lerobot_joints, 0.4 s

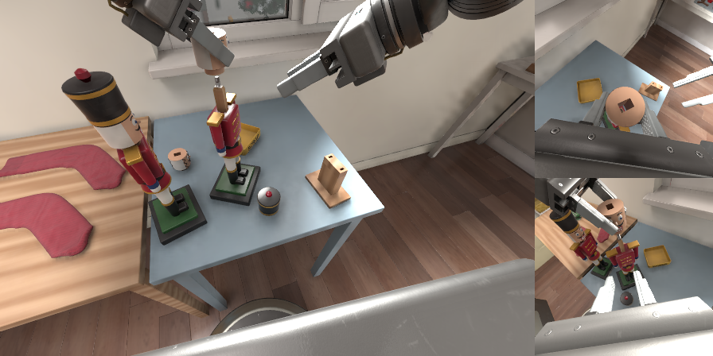R joints 144 48 -98 137 -45 11 -35, 414 -113 327, 44 63 -64, 82 -58 1, 34. L joints 120 23 -72 106 -71 13 -52, 496 -6 347, 34 -59 -73, -87 -49 0, 51. Torso joints 525. Base. Camera 124 -15 475, 61 -13 -78, -20 -98 0
{"right_j1.pos": 143.6, "right_j2.pos": 48.3, "right_j3.pos": -98.1, "right_j4.pos": 137.4, "right_j5.pos": -45.4, "right_j6.pos": 10.8, "right_j7.pos": -35.3, "right_grip.pos": 31, "left_j1.pos": 120.1, "left_j2.pos": 22.5, "left_j3.pos": -71.7, "left_j4.pos": 106.3, "left_j5.pos": -71.4, "left_j6.pos": 12.6, "left_j7.pos": -51.8, "left_grip.pos": 46, "t1.pos": 525.4, "forward.pos": 0.0, "left.pos": 0.0, "turn_left.pos": 0.0}

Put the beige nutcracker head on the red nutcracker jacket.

{"right_j1.pos": 143.5, "right_j2.pos": 48.3, "right_j3.pos": -98.1, "right_j4.pos": 137.4, "right_j5.pos": -45.4, "right_j6.pos": 10.8, "right_j7.pos": -35.4, "right_grip.pos": 31, "left_j1.pos": 118.9, "left_j2.pos": 22.7, "left_j3.pos": -71.9, "left_j4.pos": 107.5, "left_j5.pos": -70.9, "left_j6.pos": 11.4, "left_j7.pos": -51.5, "left_grip.pos": 37, "t1.pos": 525.3, "forward.pos": -0.1, "left.pos": 0.0, "turn_left.pos": 0.0}
